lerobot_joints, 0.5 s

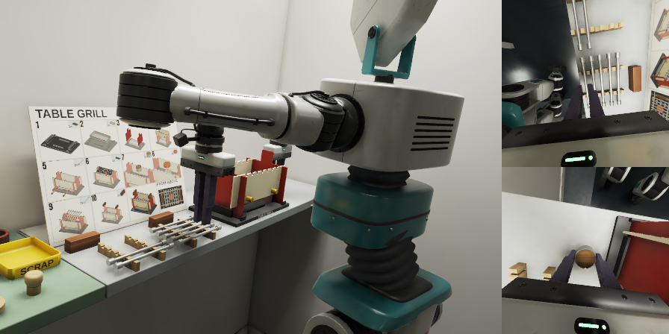R joints 94 28 -106 81 96 -77 35, 531 -157 25, 0 0 -100, -27 96 0, 48. L joints 106 78 -111 137 89 -84 -16, 305 296 62, 0 0 -100, 96 27 0, 14. Torso joints 391. Base. Camera -436 818 397, 73 -65 -21, -64 -76 12
{"right_j1.pos": 94.0, "right_j2.pos": 28.4, "right_j3.pos": -105.7, "right_j4.pos": 80.6, "right_j5.pos": 95.9, "right_j6.pos": -77.0, "right_j7.pos": 35.1, "right_grip.pos": 38, "left_j1.pos": 106.0, "left_j2.pos": 77.6, "left_j3.pos": -110.6, "left_j4.pos": 136.6, "left_j5.pos": 89.0, "left_j6.pos": -84.2, "left_j7.pos": -16.0, "left_grip.pos": 11, "t1.pos": 391.0, "forward.pos": 0.0, "left.pos": 0.0, "turn_left.pos": 0.0}

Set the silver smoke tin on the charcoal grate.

{"right_j1.pos": 100.1, "right_j2.pos": 28.7, "right_j3.pos": -103.9, "right_j4.pos": 81.7, "right_j5.pos": 100.2, "right_j6.pos": -82.5, "right_j7.pos": 35.4, "right_grip.pos": 30, "left_j1.pos": 105.9, "left_j2.pos": 77.6, "left_j3.pos": -110.7, "left_j4.pos": 136.7, "left_j5.pos": 88.8, "left_j6.pos": -84.1, "left_j7.pos": -16.0, "left_grip.pos": 11, "t1.pos": 391.8, "forward.pos": -0.1, "left.pos": -0.1, "turn_left.pos": 0.0}
